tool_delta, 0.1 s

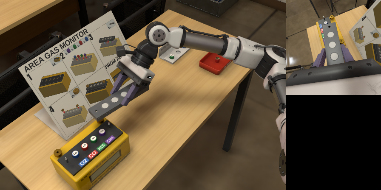R -97 717 668, -54 72 -43, -64 -1 77, 47. Base. Camera 925, -3 73 68, 100 4 0

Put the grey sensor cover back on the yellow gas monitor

R543492548504501494490 B500500500
